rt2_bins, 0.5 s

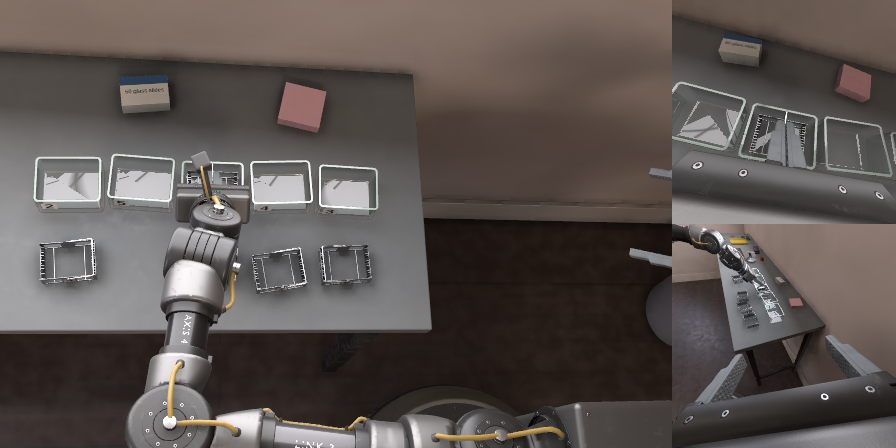R 407 -29 1117, 37 77 -51, 92 -26 28, 110. L 536 591 877, 70 0 -72, 0 -100 0, 1. Camera 50 610 2091, 32 -17 -93, -4 -99 17

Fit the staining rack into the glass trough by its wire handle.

0 128 128 128 128 128 128 0 128 128 128 128 128 128 205
